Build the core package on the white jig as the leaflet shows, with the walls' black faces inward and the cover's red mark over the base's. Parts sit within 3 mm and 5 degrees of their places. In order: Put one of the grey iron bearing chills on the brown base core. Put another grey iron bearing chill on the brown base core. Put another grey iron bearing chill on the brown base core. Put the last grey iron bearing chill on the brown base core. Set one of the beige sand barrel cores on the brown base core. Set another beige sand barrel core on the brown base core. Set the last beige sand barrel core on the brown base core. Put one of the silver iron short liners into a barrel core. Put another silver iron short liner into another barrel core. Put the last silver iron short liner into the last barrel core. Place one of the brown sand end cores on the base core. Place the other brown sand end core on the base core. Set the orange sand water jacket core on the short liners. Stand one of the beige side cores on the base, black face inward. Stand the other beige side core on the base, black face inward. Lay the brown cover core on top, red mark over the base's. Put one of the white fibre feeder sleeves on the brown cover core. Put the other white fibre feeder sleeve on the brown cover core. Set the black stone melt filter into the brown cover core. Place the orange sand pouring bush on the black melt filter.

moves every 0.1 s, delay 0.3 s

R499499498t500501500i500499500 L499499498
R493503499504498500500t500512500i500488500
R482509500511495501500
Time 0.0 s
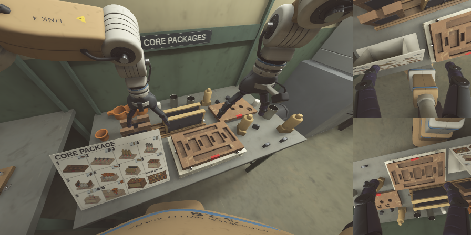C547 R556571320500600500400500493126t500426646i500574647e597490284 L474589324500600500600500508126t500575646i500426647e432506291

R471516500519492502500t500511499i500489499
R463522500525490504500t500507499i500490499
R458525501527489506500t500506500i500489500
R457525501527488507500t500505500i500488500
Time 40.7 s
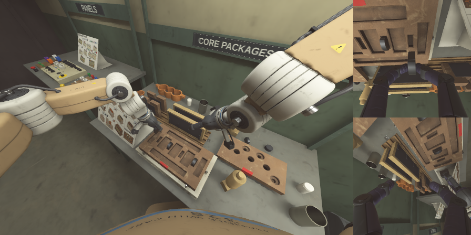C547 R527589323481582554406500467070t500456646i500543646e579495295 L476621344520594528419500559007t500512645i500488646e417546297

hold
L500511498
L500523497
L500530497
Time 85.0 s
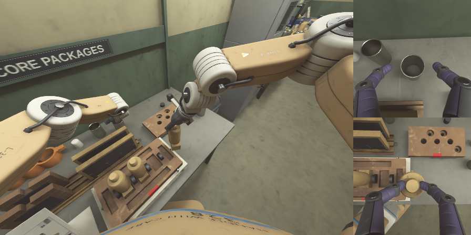C547 R500599330472591532574499567023t500480645i500520646e569519306 L407636375451571550571500570081t500549646i500451647e427554297

R484490486500491500500 L500504496
R477488479500487500500
R469488473500483500500
R464491470500480501500
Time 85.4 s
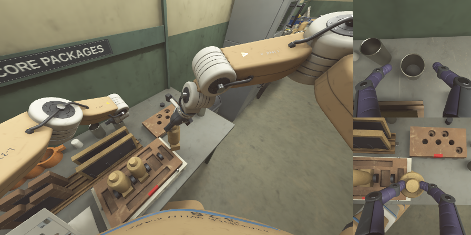C547 R498598329471591531572499569023t500480645i500520646e569518306 L407638374450571550571500570081t500549646i500451647e427555297

R464499470499479501500
R469508473499480500500
R477516480500483500500 L501498498
R485520485500486501500
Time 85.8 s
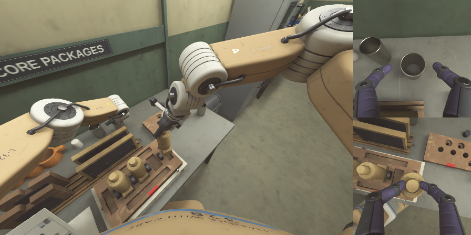C547 R485595319465591524554499584023t500480645i500520646e561516305 L407638374451571550571500570081t500549646i500451647e427555297

R493517491500491501500
R498511495500495501500
R500504498t500527487i500459475
hold
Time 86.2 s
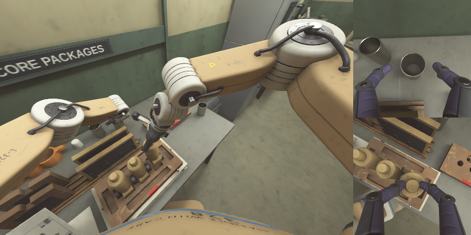C547 R475602310461591513532500595023t500480645i500520646e554521305 L408638374451571550571500570081t500549646i500451647e428556297

hold
hold
R502497499
hold
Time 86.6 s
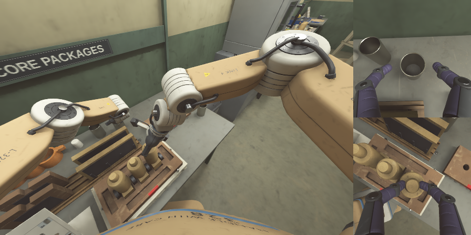C547 R473606309460591512528500596023t500480645i500520646e553524305 L408638374451571550571500570081t500549646i500451647e427555296

R503497499
R503497499 L502497498
R503497499
hold
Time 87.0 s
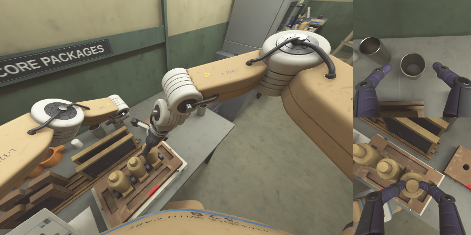C547 R473606309459591512528500596023t500480645i500520646e553524305 L408638374451571550571500570081t500549646i500451647e427555297

L500498497
hold
R501498499
R501500499
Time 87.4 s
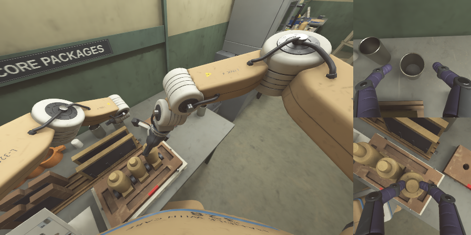C547 R474606309459591512528500596023t500480645i500520646e553524305 L408638374451571550571500570081t500549646i500451647e428556297

R501503499500501500500
R501505498501501500500
R501506498501501500500
R501507499501501500500
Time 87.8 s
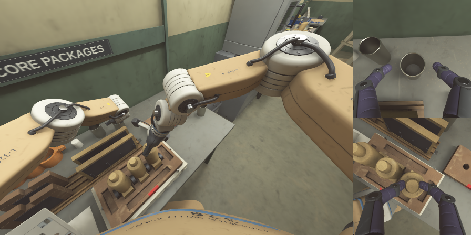C547 R474606310460591512528500596023t500480645i500520646e553525305 L408638374451571550571500570081t500549646i500451647e428556297

R502506499
R502505499
R502503499
R501500498
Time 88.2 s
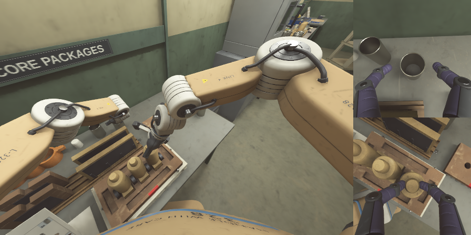C547 R474610310460591513529499596023t500480645i500520646e552527306 L408638374451571550571500570081t500549646i500451647e428556297

R501498498
hold
hold
R502500499t500516494i500475489 L499508502
